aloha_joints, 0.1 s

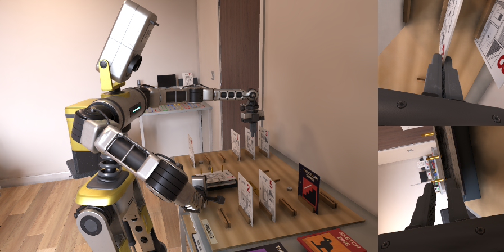R joints 70 26 -126 97 -116 -31 -97, 342 79 69, 7 99 -15, 6 -15 -99, 16. L joints 83 46 -84 38 -89 84 -78, 561 470 149, 5 -7 -100, 94 35 2, 1. Torso joints 465. Base. Camera 470 -940 604, -17 95 -27, 99 16 -5
[1.452, 0.808, -1.471, 0.667, -1.553, 1.473, -1.361, 0.01, 1.214, 0.462, -2.207, 1.690, -2.032, -0.549, -1.697, 0.15, 0.465, 0.000, 0.000, 0.000]

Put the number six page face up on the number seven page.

[1.480, 0.816, -1.470, 0.686, -1.558, 1.501, -1.347, 0.00, 1.226, 0.480, -2.219, 1.700, -2.047, -0.565, -1.685, 0.15, 0.465, 0.000, 0.000, 0.000]
